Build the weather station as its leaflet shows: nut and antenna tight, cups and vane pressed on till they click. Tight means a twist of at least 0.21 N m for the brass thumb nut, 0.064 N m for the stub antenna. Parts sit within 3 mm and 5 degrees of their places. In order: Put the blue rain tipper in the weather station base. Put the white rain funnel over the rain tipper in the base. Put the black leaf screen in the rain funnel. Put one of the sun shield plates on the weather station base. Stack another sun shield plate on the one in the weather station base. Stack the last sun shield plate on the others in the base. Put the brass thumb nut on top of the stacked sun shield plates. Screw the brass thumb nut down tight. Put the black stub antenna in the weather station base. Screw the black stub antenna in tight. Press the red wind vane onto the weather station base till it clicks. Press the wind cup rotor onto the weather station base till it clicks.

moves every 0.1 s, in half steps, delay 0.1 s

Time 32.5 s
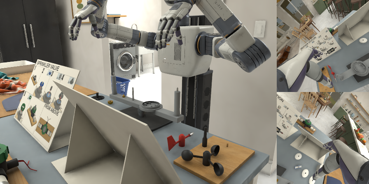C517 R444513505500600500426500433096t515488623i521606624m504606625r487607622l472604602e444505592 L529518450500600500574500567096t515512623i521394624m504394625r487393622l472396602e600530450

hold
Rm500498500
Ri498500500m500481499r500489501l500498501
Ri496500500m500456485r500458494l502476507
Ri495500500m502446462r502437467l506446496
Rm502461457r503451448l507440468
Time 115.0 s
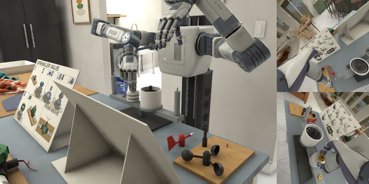C517 R493569497500600500506500400034t515522624i524571625m506572625r490540565l479539559e445506589 L529518451500600500574500567096t515512623i521394624m504394625r487393622l472396602e600530450

R500498498498488498500e498498506
hold
hold
hold
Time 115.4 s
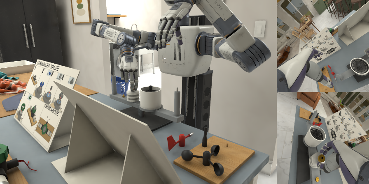C517 R493569497500600500512500401034t515522624i524571625m506572625r490540566l479539560e445506590 L529518450500600500574500567096t515512623i521394624m504394625r487393622l472396602e600530450

R498502500500494500500t500505500i500495500m500495500
R500500500500488500500
R500500500500498500500i500495500m500495500
R500500500500516500500t501500500i499500500m500499500
R500502500502552500500t501504499i499499499m500498499l500500499e510490482
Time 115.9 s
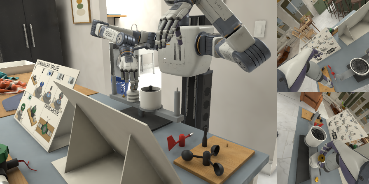C517 R493569497500600500514500401026t515526624i524566625m506567625r490540566l479539560e445506590 L529518450500600500574500567096t515512623i521394624m504394625r487393622l472396602e600530450

R502500500502580500500t501509498i499497499m500497498r500500497l500500497
R502500500500602500500t501511497i500495499m500495498
R500500500500612502500r500500497l501500497
R500500498500616502500t501509498i500495499m499493498r500500497l501501498
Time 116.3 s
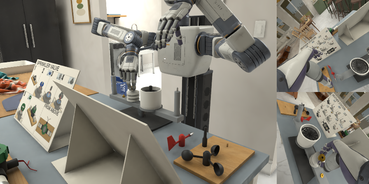C517 R493569497501600500462501408022t515529624i524565625m507567625r490540563l479539557e450502581 L529518450500600500574500567096t515512623i521394624m504394625r487393622l472396602e600530450

R500498498500620502500i499495499r500500497l501501498
R500498500500618502500t501509498r500500497l500500498
R500500502502618502500m500494498l500500498
R500500502502590502500t500504499i500498499m500498499r500500499l500500499
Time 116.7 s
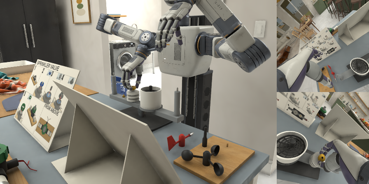C517 R493569497501600499408500461022t515528624i524565625m506566625r491540560l479540554e462501564 L529518450500600500574500567096t515512623i521394624m504394625r487393622l472396602e600530450

R502500502502552502500t500499500i500501500m500501500r500500502l500500501
R500500502502488500500t500497500i500503500m500503500r500500502
R500500502500428500500t500496500i500504500m500504500
R498498502500390500500
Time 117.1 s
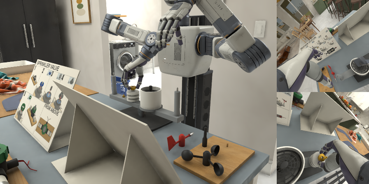C517 R493569497500600500402500481027t515526624i524567625m506569625r491539561l479540555e463501563 L529518450500600500574500567096t515512623i521394624m504394625r487393622l472396602e600530450

R500500502500380500500t500497500i500503500r500500502l500500502
R500500500500378500500m500501500r500500503
R502500500500378498500r499501504
R500498500498384498500i500501500r500500502l500500502e446522586
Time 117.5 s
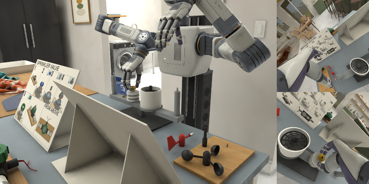C517 R493569497500600501443500418033t515523624i524571625m506571625r491539563l479540557e451503579 L529518450500600500574500567096t515512623i521394624m504394625r487393622l472396602e600530450

R498498500498392498500r500500502e462514570
R498500500498408500500t500504500i500496500m500495500l500499502
R500498498498434500500i500496500
R500498498498464498500m500495500
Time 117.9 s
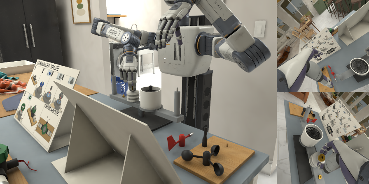C517 R493569497499600501507501400029t515525624i524569625m506569625r490540566l478539559e445506589 L529518451500600500574500567096t515512623i521394624m504394625r487393622l472396602e600530450

R500498498498494498500t500503500i500496500m500496500
R500500500500520498500t500498500
R500502502500554500500t500499500i500499500m500499500e512484482
R500502500500584500500t501504499m500498499
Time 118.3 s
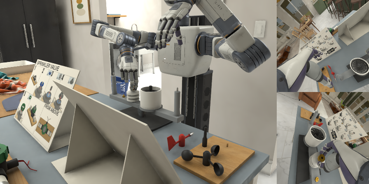C517 R493569497500600500508500400025t515525624i524565625m506566626r490540566l478539559e445506589 L529518451500600500574500567096t515512623i521394624m504394625r487393622l472396602e600530450

R502500500500604500500t501509498i499498499m500495498r500500498l501501498
R502500500500614500500t501512498i499496499m500494498r500500497l501501497
R500498500500616502500t501510498m500494498
R500498500500618502500i499495499m500493497r500500497l500500498
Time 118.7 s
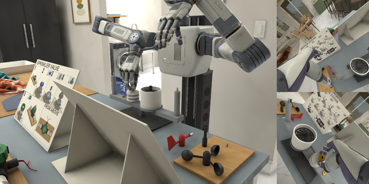C517 R493569497501600500443500418022t515528624i524566625m506566625r491540563l479540557e453501576 L529518450500600500574500567096t515512623i521394624m504394625r487393622l472396602e600530450

R500500500502620502500r500500497l500500498
R500500500502616502500t501508498i499496499m500494498
R502500500502588502500t500503499i500499499m500498499r500500501l501500500
R502498500500544502500t500499500i500501500m500501500l500500501
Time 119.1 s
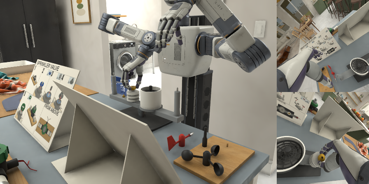C517 R493569497500600500402500480022t515528624i523565625m507565625r491540561l479540555e465501561 L529518450500600500574500567096t515512623i521394624m504394625r487393622l472396602e600530450

R500500502500482500500t500497500i500503500m500503500
R500500502500426500500t500496500i500504500m500504500r500500501l500500501
R500500502500390500500
R500498502500378500500i500502500m500503500r500500502l500500502
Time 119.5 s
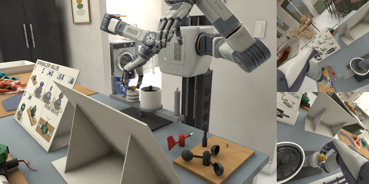C517 R493569497500600500407500463030t515524624i524569625m507570625r491539563l479540556e460500567 L529518450500600500574500567096t515512623i521394624m504394625r487393622l472396602e600530450

R500500500500376500500t500498501i500502501
R500500500500376500500l500500502
R500500500498386500500i500501500r499500502e450522580
R498498500498396498500l500500501e464514566
